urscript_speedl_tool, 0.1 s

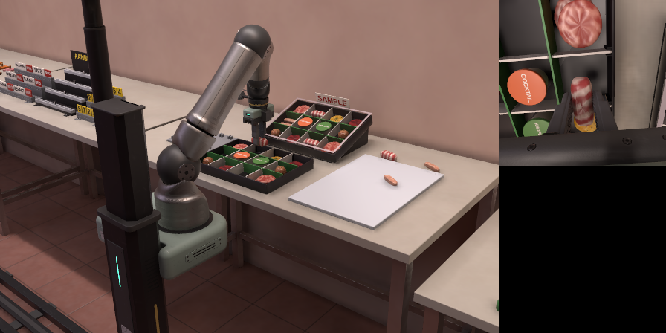R 14 689 1855, 0 100 -1, 65 1 76, 25. Base. Camera 762, -1 39 92, 100 3 0

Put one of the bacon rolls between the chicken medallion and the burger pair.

speedl(in_tool([0.029, 0.009, 0.018, 0.00, 0.00, 0.00]), a=5)
rq_move(201)
set_base([0.000, 0.000, 0.00])
